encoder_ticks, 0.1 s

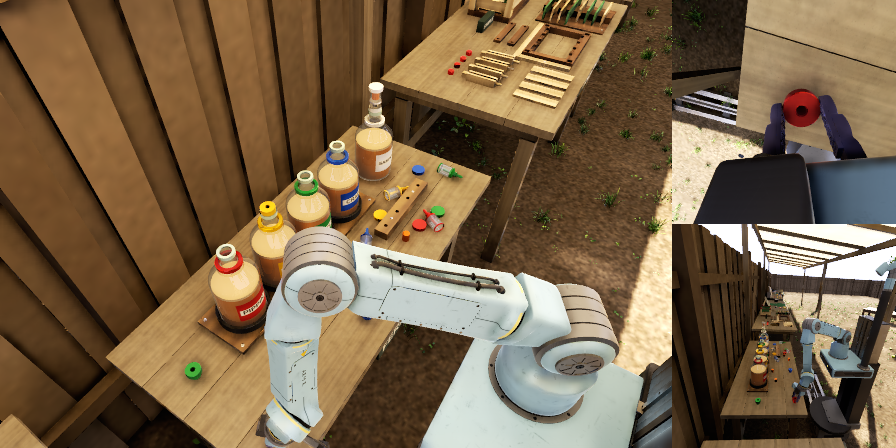R joints -31 64 14 112 51 -26 -31, 450 325 55, 31 15 -94, 45 -89 0, 35. Torso joints 592. Base. Camera 146 491 1050, 39 -55 -74, -83 -56 -3
1699,2776,2207,3327,2627,1757,1699,35,592,0,0,2048

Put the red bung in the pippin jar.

1702,2711,2174,3352,2633,1815,1665,22,592,0,0,2048
